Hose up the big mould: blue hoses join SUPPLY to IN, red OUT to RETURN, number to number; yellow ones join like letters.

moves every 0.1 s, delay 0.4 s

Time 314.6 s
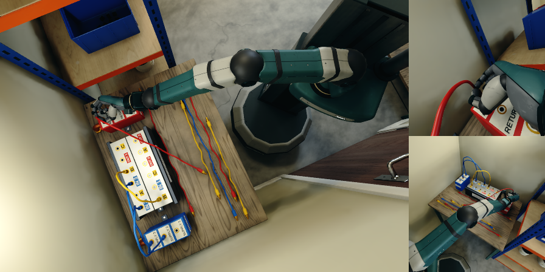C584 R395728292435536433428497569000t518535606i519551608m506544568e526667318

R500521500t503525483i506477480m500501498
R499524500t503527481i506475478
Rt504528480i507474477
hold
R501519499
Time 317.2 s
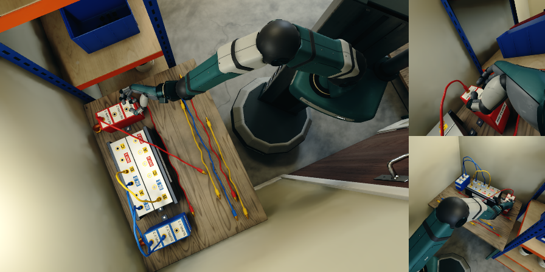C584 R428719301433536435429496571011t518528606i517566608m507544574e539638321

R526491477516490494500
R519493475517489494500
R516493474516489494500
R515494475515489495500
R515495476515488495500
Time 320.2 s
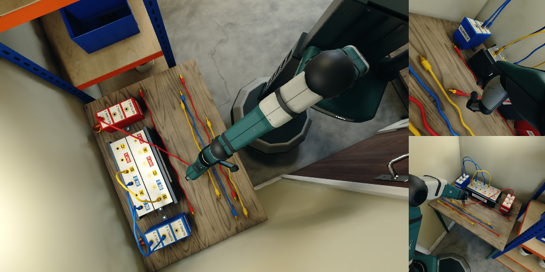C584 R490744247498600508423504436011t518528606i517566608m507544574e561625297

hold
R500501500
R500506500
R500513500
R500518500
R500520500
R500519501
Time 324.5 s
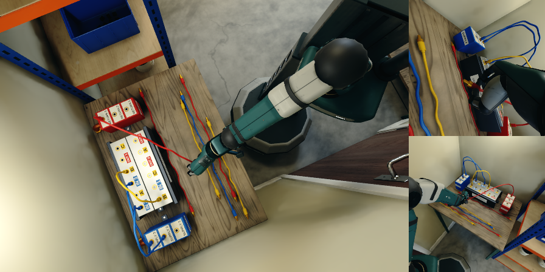C584 R486737252463592510442485420000t518536605i519557607m507545563e565620301

R489489507506495517500
R487491506506495517500
R486493506507496517500
R485495505507497517500
R485495505507497518500
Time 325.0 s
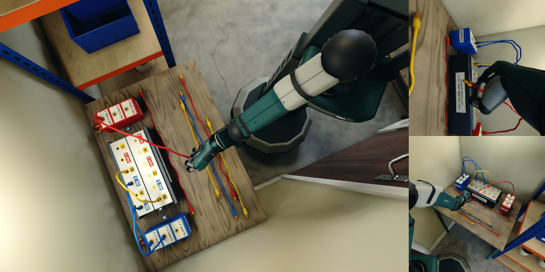C584 R482727257436576511459478411000t518536605i519557607m507545563e567618304

R484495505508498518500
R484495505508498517500
R484495505508499517500
R482496503508500517500
R475497500508500517500
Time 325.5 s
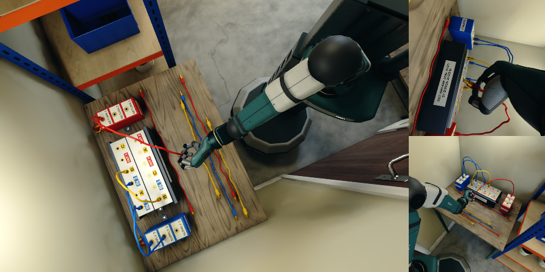C584 R473722260413548513474479406000t518536605i519557607m507545563e561622302

R467500495507501514500
R459503488504501509500
R455506483502501504500
R459508482
R467509485
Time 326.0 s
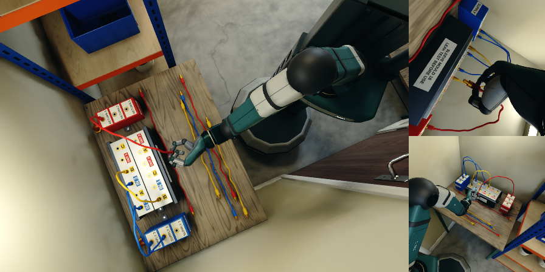C584 R463718262403517516481486403000t518536605i519557607m507545563e553630299

R477510488
R486509492
R494505495
hold
hold
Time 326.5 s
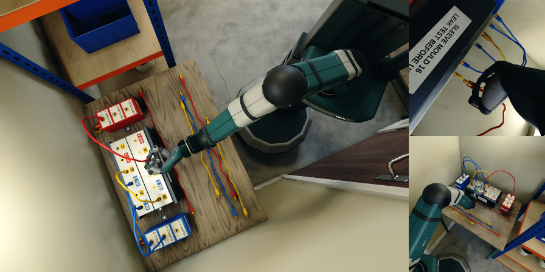C584 R442721255402508518481489402000t518536605i519557607m507545563e543643296

Rt503522486i506476481
hold
hold
R500502500499500499500
R500505500499500498500
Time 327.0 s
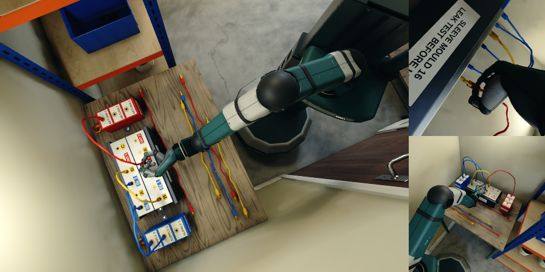C584 R438724252402508518481489402000t518536605i519557607m507545563e541647295

R499506500499500497500
R499506500499500497500
R500505500
R500505500500500499500
R498504499
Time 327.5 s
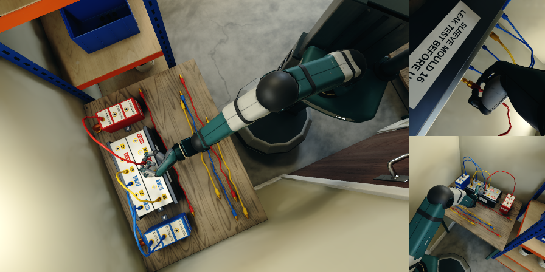C584 R438725252402510518481488403000t518536605i519557607m507545563e541647295

R497503499
R495503498
R495503497
R495503498
R497503498
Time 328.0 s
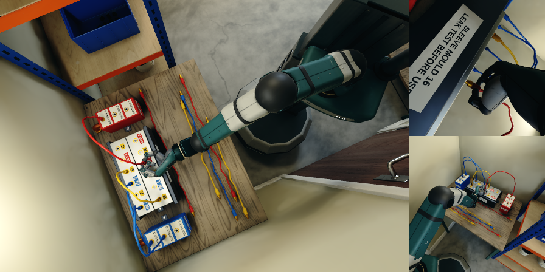C584 R437727252402513518480488403000t518536605i519557607m507545563e540648294

R499503499
R501503500
R502505502
R503506502
R503507502
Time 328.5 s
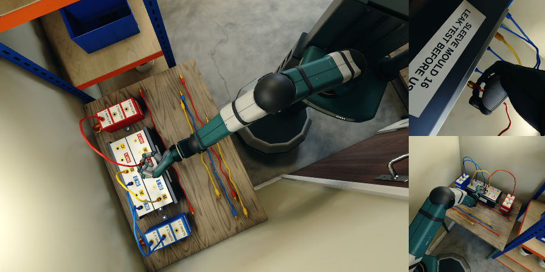C584 R436728251403513518480488403000t517536605i519557607m507545563e540650294

R502507501t504522487i506476480
hold
hold
hold
R501503500
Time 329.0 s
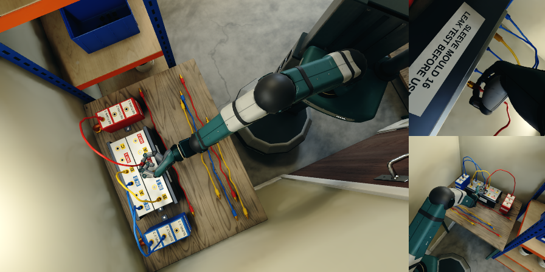C584 R437728252402513518480487403000t516536605i518557607m507545563e540650294

R501500500
R501496500
R500493501
R500493500
hold
hold
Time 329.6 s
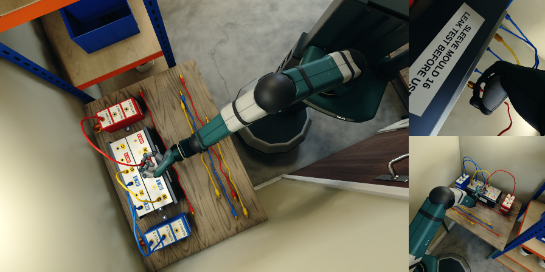C584 R437728252402513518480488403000t516536605i519557607m507545563e540649294

hold
R503502501497500499500t506522487
R505505502494500499500
R504506502
R501506501
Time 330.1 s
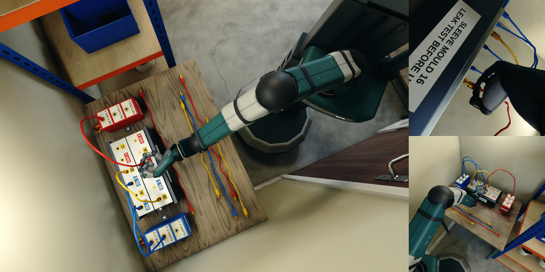C584 R437726252402513518480488403000t516536605i519557607m507545563e541648295

R498504500
R496504499500500499500
R495504498
R495504497
R495504497
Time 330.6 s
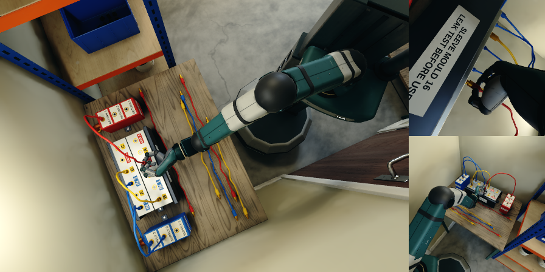C584 R438727252403514517480483404000t518536605i519557607m507545563e540649294

R496504498
R498504500
R501505501t506522489
R502506501
R502508501
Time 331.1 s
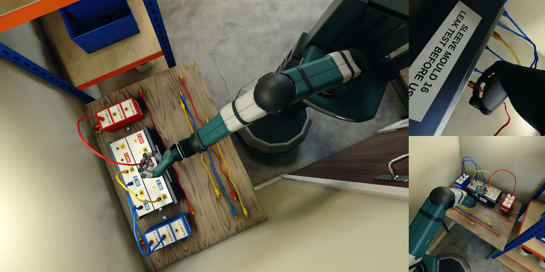C584 R436728252403515518480483404000t516536604i519557607m507545563e540650294

R502508501
R501508501
hold
hold
R500505500
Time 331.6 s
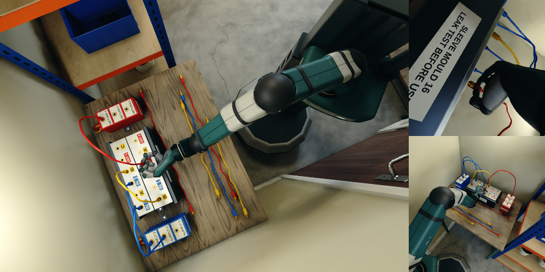C584 R437728252403515517480482404000t516536605i519557607m507545563e540650294

R500502500
R500498500
R500495500
R500495500
hold
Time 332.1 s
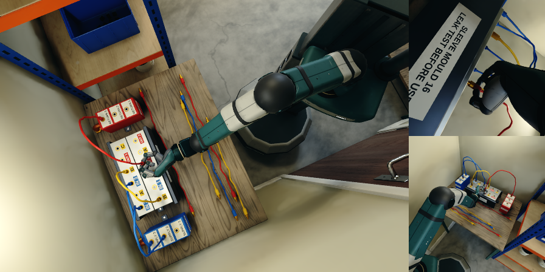C584 R437728252403515517480482404000t516536605i519557607m507545563e540650294

Rt504524486
hold
hold
hold
hold
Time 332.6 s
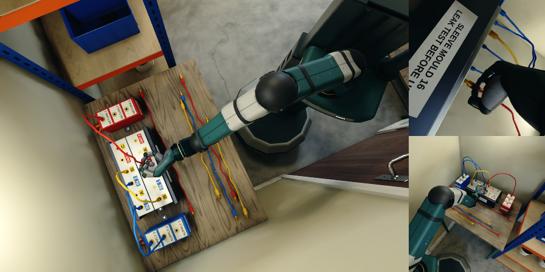C584 R437726252403515518480483404001t519535606i519556607m507545563e540648295

R501501501504500502500
R502501501508500504500
R502501501509500504500
R501501501507500503500
R501503501504500502500
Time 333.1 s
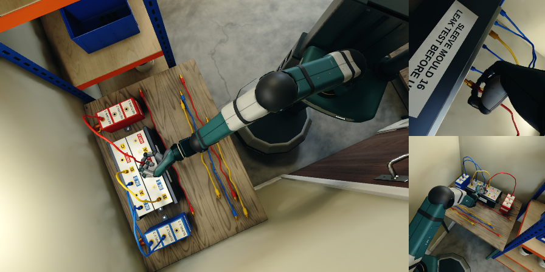C584 R437726252403515518480483403001t519535606i519556607m507545563e540648295

R500504500
R498503499
R496503498
R495503498
R495503498
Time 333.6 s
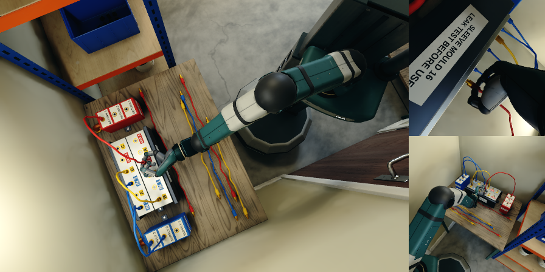C584 R438727253402507518481494402001t519535606i519556607m507545563e540649294

R495503498
R496502498
R499502499
R502503500
R503504500
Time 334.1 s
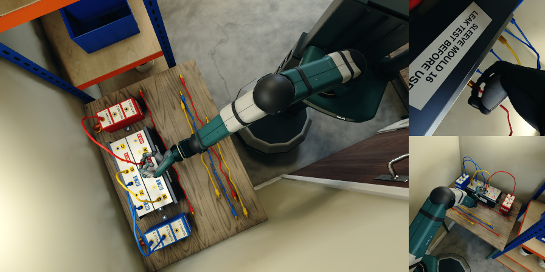C584 R436728252402507518481494402001t519535606i519556607m507545563e539650294

R503505500
R502505500
hold
hold
hold
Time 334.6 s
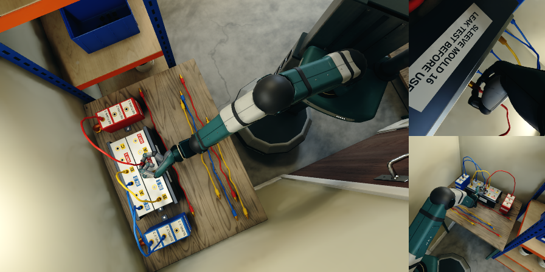C584 R436728251402507518481494402001t518535606i519556607m507545563e539651294

hold
hold
hold
R500502500t503517491i504483488
R500501500t501505498i501494497
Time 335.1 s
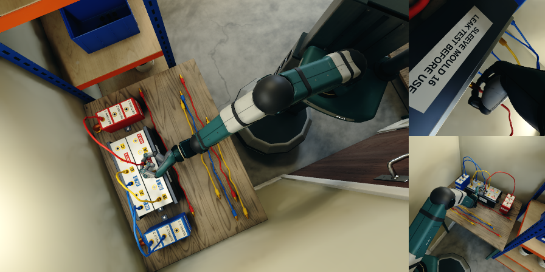C584 R437729251402507518481494402001t518535606i519556607m507545563e539651293

Rt500499500i500501500
R500500500t500497500i500503500
R500497500501500498500t500495500i500504500
R501494500501500495500
R502492501500500494500
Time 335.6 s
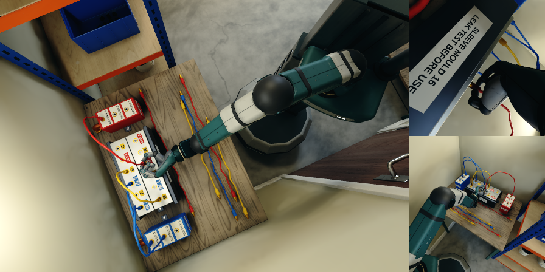C584 R437729251402507518481494402002t518534606i519557607m507545563e539651293

R502492501500500495500t500501500i499503500m500499505
R501495500500500496500t500501500m500500506
Rm500500506
Rm499500506
hold
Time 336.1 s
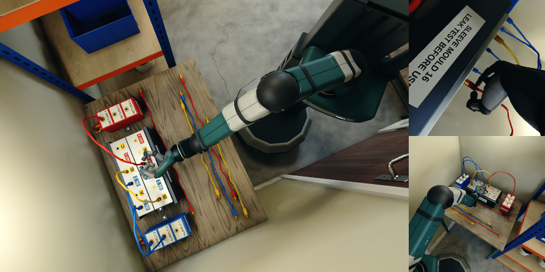C584 R437727252403513518481496402009t518529606i518561607m507545563e541647294

Rt500505500i501496500m500499504
hold
R499499500501500501500i500495500
Ri500495500m500500501
R500500500500500500500i500495500
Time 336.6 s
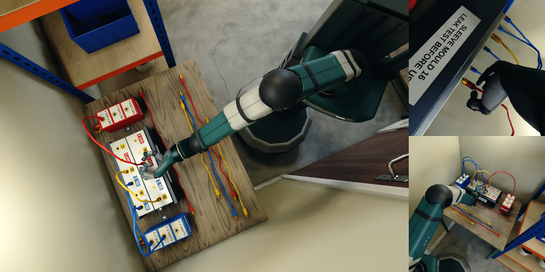C584 R437726252403516518481496402009t518530606i518564607m506544572e542645295

Rt500501500i501495500
Rt500502500i501495500
Rt499503500i500498500
Rt500504497i501495497m500500499
Rt502515490i503486490m500500497
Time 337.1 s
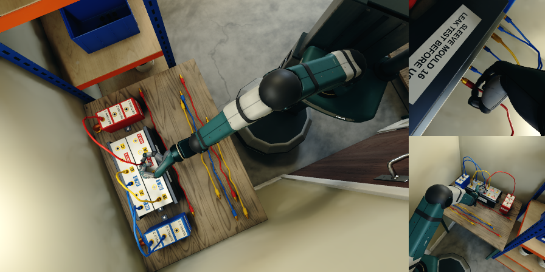C584 R437726252403515518481497402000t518535606i519556608m506543574e542645295

Rt503522485i505479484
Rt502518489i503483488m500500497
Rt502514492i503487492m500500497
Rm500500497
Rm500500497
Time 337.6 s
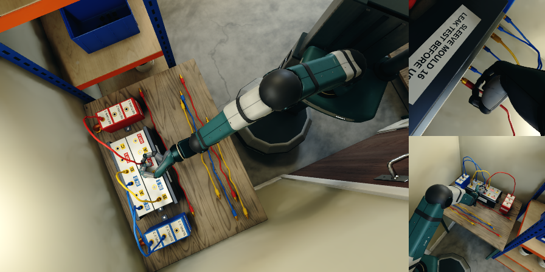C584 R437726252403515518481497402000t518537606i519554607m507544572e542645295

Rm500500497
Rm500500497
R499502501m500500497
R499503501m500500497
R500506500t502516491i503485491
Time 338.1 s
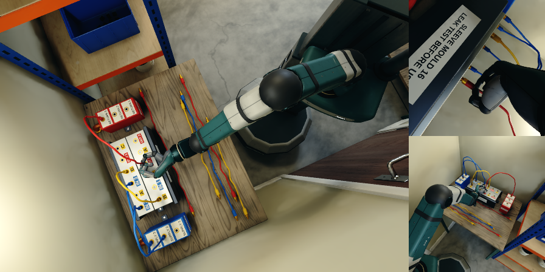C584 R437726252403515518481497402000t518537606i519553607m507544568e542645295

R500511500t502519488i504483488m500501498
R500516500t503522485i505480485
R500520500t504524483i506478482
R500522500t504526480i506475479
R500520500t505528477i507474476
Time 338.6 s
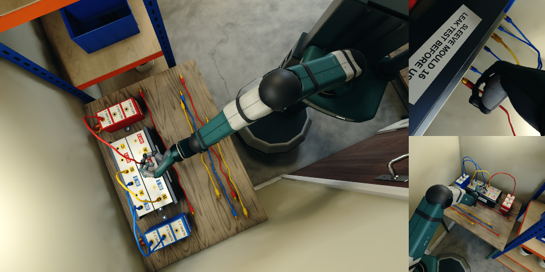C584 R437726252403515518481496402000t518537606i519553608m507544564e542646295

Ri507473476
Rt505528477
hold
R499519500
R499515500t504521486i505480484m500500502
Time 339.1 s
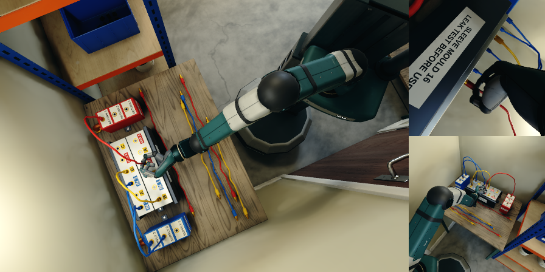C584 R437727252403514518481495402000t517538606i519554608m507545563e541648294

R499509500t502506496i501497495m500499507
R499504500t501492501i499510500m500499507
R499500500t501489502i499512500
R500498500t501487503i498512501
R501496500t501492500i499506500m499500505
R506495500t500498499i500501500
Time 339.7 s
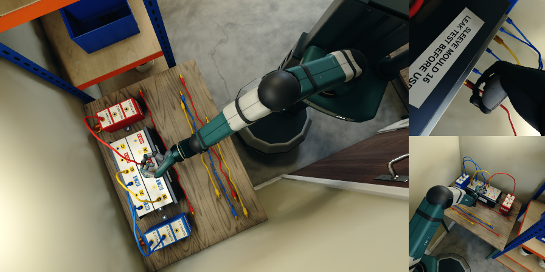C584 R437728252403515518481496402000t517539606i519555607m507544567e541647294

R512492499500499500500t500501499
R523488502500499500500m500500501
R533483507500499500500i500499500
R542482514500499500500t500501500
R546483518499499499500
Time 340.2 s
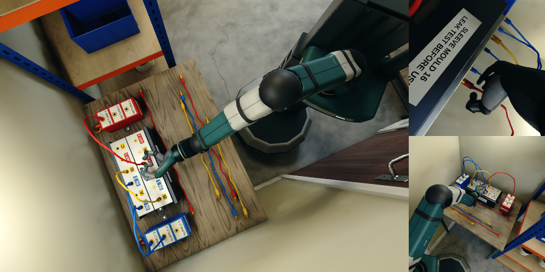C584 R439726251403515518481497402013t518527607i517567608m506543574e542645295

R547484517496500496500
R544486512494500491500
R535492503491500487500
R524497495490500485500
R516500491489501485500
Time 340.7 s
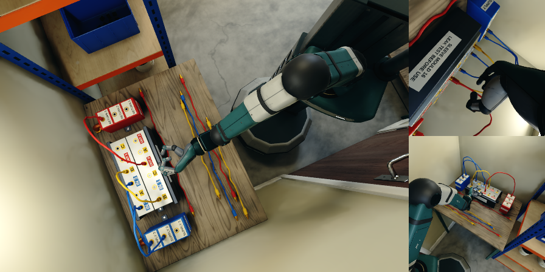C584 R459718257403517516483496401011t518528607i518566608m506543574e552632298

R514500489489502484500
R514501488489502484500
R513501488490502484500
R513501487491503484500
R513500487490503484500
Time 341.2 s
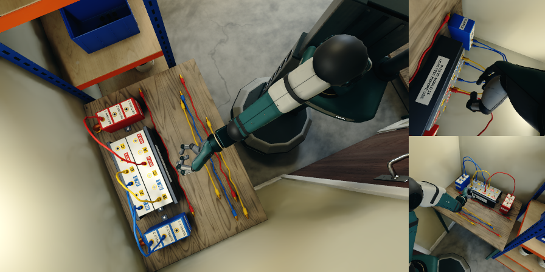C584 R473716257409539512481485403011t518528607i518566608m506543574e564620302

R513501488490504484500
R513502487491505484500
R513504487492505483500
R513505487492505484500
R513506487492506484500
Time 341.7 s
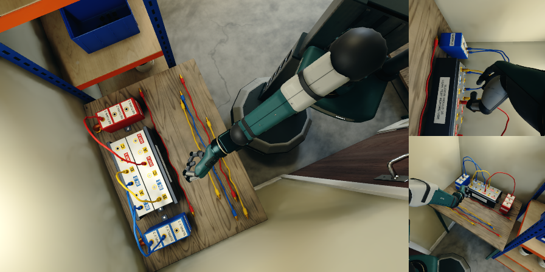C584 R481717250426567506469473409011t518528607i518566608m506543574e570616303

R513507487492507484500
R513509487492507484500
R513511487493508484500
R513512487494508484500
R513512487494508484500
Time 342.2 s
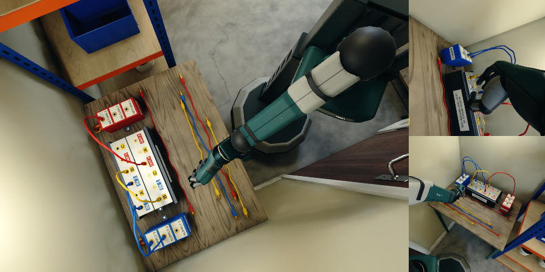C584 R488720244447585501454472416011t518528607i518566608m506543574e573615303

R513513487494509485500
R513513487494510485500
R514513487495510485500
R514514487496510485500
R513518486496511485500
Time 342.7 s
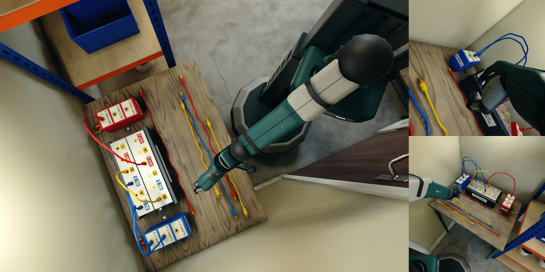C584 R496727237476597495433480429011t518528607i518566608m506543574e573616300

R513524487497511486500
R510531490498508489500
R507534494499506493500
R504530497499503497500
R502522499
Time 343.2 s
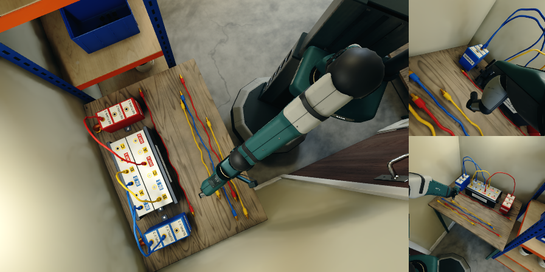C584 R504735230502599489417495444011t518528607i518566608m506543574e571620295

R501512500
R500504500500500500500
R500500500
hold
R500501500
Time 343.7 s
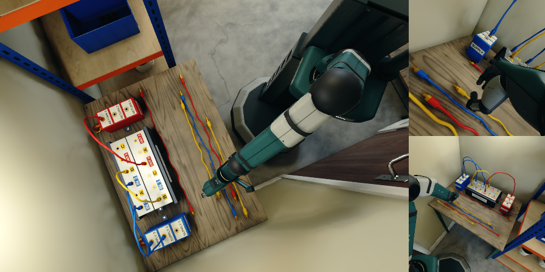C584 R507750227510599487413502450011t518528607i518566608m506543574e565627288

R502506497500499500500
R503513494500498500500
R503519493501498500500
R503521494501498500500
R502519496500498501500
R501516498
